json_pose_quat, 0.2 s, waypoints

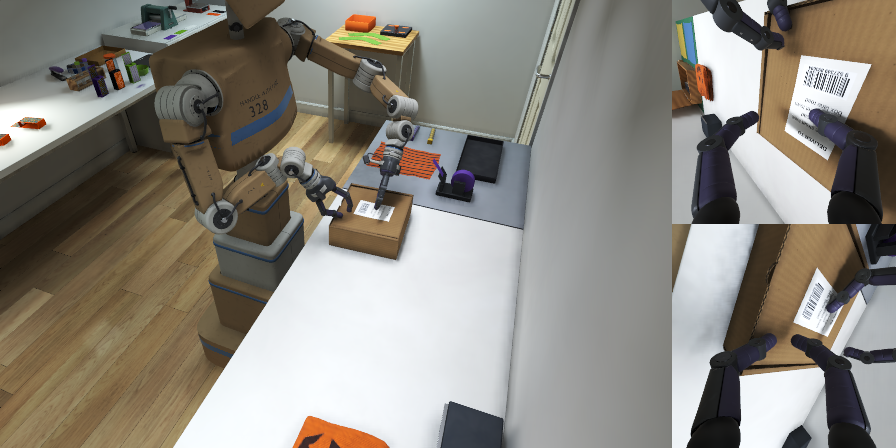R 356 -53 102, 54 29 -79, 69 38 61, 16, tips 0 -17 146, 0 16 147. L 448 0 119, -3 -69 -72, -24 70 -67, 59, tips 0 38 146, 0 -38 147. Base. Camera 731 -1049 947, -29 71 -64, 93 38 0
{"right": {"position": [0.356, -0.053, 0.102], "rotation": [0.166, 0.483, 0.813, 0.279], "gripper": 0.016, "thumb": [0.000, -0.017, 0.146], "index": [0.000, 0.016, 0.147]}, "left": {"position": [0.448, 0.000, 0.119], "rotation": [0.058, 0.106, -0.921, 0.370], "gripper": 0.059, "thumb": [0.000, 0.038, 0.146], "index": [0.000, -0.038, 0.147]}, "base": [0.000, 0.000, 0.000]}

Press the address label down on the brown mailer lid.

{"right": {"position": [0.356, -0.053, 0.098], "rotation": [0.167, 0.483, 0.813, 0.279], "thumb": [0.000, -0.017, 0.145]}, "left": {"position": [0.447, 0.000, 0.115], "rotation": [0.058, 0.107, -0.921, 0.370], "gripper": 0.067, "thumb": [0.000, 0.046, 0.147]}}
